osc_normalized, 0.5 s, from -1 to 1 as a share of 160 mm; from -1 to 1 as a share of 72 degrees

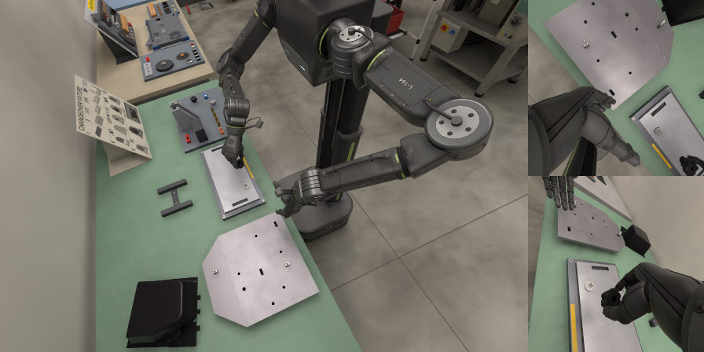R 414 119 994, -1 0 -100, 70 72 -1, 14, tips 13 21 104, 13 56 105, 5 38 53, -8 37 47, -18 36 43. L 352 332 1021, 23 -84 -48, -17 -53 83, 81, tips 13 11 103, 17 -89 104, 3 -90 105, -11 -90 102, -24 -88 86. Base. Camera 469 699 1701, -13 -56 -82, -92 38 -11

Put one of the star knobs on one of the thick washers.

[0.016, 0.191, -0.194, 0.001, 0.001, -0.003, 1.00, 0.000, 0.000, 0.000, 0.000, 0.000, 0.000, 0.000, 0.000, 0.000, 0.000, 0.000, 0.000, 0.000, 0.000, 0.000, 0.000, 0.002, 0.000, 0.000, 0.000, 0.000, -1.00, 0.000, 0.000, 0.000, 0.000, 0.000, 0.000, 0.000, 0.000, 0.000, 0.000, 0.000, 0.000, 0.000, 0.000, 0.000, 0.000, 0.000, 0.000]
